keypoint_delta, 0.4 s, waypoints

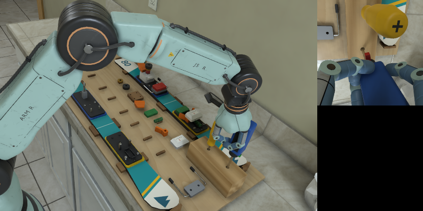R 283 569 588, 20 97 15, 96 -23 16, 19, tips 0 -2 137, 7 29 144, -13 -17 134. Base. Camera 750, 8 62 78, 99 -13 0

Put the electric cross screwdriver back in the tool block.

R499530500490503498513497502t500515487i471448448m538519483 B500500500
